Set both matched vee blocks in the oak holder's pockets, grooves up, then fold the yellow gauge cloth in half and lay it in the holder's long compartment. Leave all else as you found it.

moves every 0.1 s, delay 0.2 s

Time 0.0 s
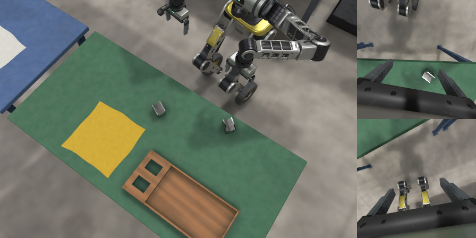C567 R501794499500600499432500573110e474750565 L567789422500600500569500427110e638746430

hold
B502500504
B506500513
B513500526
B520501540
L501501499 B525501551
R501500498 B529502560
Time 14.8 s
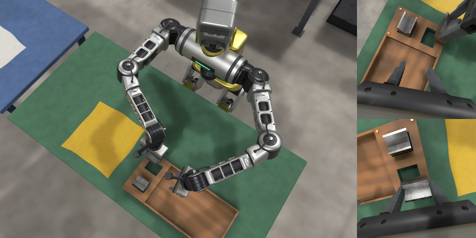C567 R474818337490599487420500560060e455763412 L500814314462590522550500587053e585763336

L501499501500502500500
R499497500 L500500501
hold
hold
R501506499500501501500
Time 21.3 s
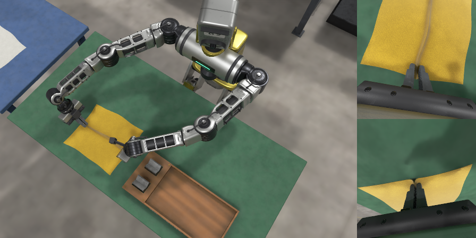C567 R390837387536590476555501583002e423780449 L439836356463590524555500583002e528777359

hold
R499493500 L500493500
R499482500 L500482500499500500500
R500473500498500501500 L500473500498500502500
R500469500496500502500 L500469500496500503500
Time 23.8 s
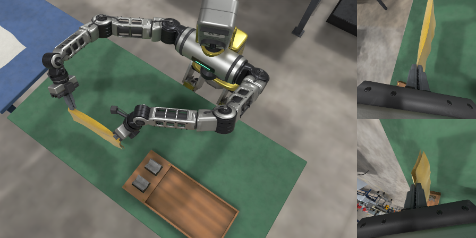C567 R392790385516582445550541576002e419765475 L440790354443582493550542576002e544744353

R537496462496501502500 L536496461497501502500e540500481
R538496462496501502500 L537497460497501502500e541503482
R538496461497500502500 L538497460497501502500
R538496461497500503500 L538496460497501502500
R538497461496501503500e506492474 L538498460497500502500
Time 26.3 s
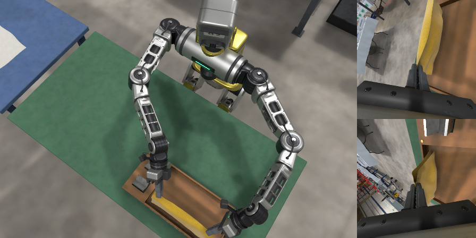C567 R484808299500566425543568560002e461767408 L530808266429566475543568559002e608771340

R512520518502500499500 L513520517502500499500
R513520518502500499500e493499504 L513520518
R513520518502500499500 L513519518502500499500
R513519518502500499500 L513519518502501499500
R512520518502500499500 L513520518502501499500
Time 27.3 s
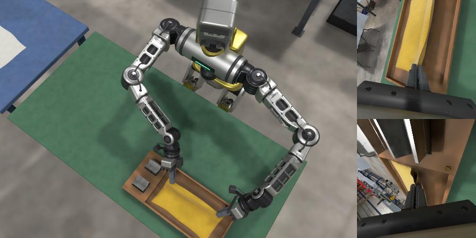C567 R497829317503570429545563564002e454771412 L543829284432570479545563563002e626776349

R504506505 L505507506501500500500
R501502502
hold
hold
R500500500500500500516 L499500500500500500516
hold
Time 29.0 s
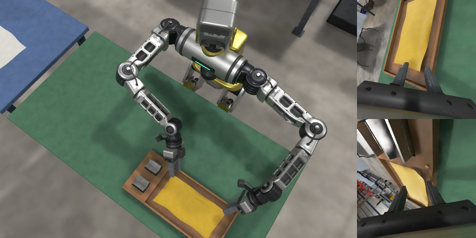C567 R498821327503571429546562564063e448764417 L552821288432570480545562564061e634774356

R500468508 L508468503500501500522
R500476506 L506476502
R500487503 L503487500
hold
hold
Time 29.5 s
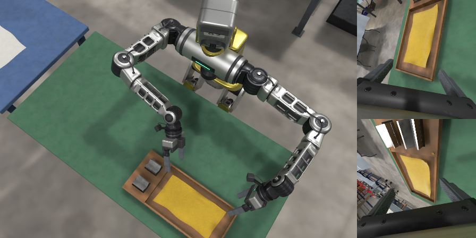C567 R498805331503571430546561564110e446755420 L556805290432571480546562563109e637773358

L499500500
hold
hold
hold
hold
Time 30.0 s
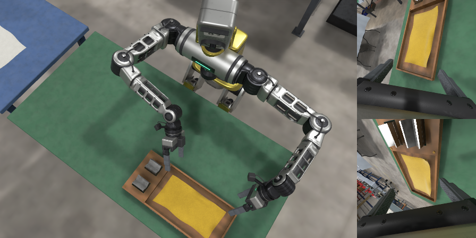C567 R498805331503571430546561564110e446755420 L556805290432571480546562563109e636773358

hold
hold
hold
hold
hold
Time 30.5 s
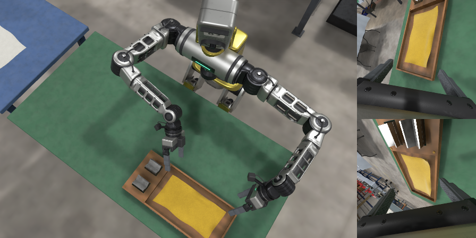C567 R498805331503571430546561564110e446755420 L556805290432571480546562563109e636773358

done
